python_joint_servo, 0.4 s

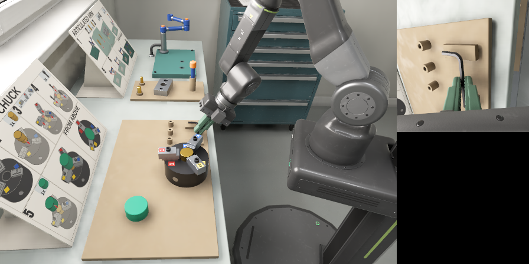R joints 13 45 114 113 21 127, 470 9 39, 52 23 -82, -77 -29 -57, 6. Torso joints 471. Base. Camera 275 678 602, 22 -74 -64, -95 -31 4
arm.servo_j([0.226, 0.794, 1.989, 1.968, 0.373, 2.213])
arm.gripper.move(0.006)
torso.move(0.471)
base.move(0.000, 0.000, 0.000)

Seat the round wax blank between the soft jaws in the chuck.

arm.servo_j([0.234, 0.815, 1.976, 1.929, 0.398, 2.245])
arm.gripper.move(0.000)
